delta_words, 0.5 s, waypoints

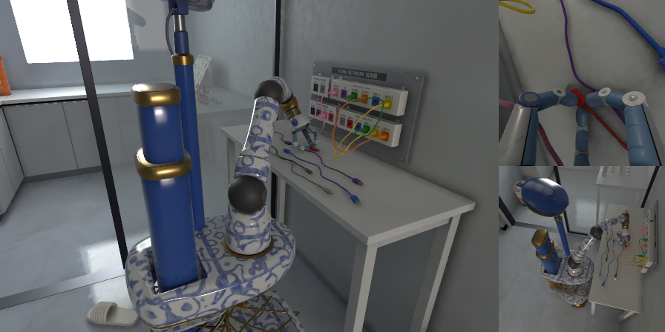R 255 434 1215, 43 79 -43, -56 61 56, 15, tips 0 -15 132, 14 7 132, -14 8 133. Base. Camera 443, 0 39 92, 100 1 0

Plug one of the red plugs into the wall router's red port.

R right 2 down 5 near 1 tipaway 0 close 15t500507498i493496498m508496497 B500500500
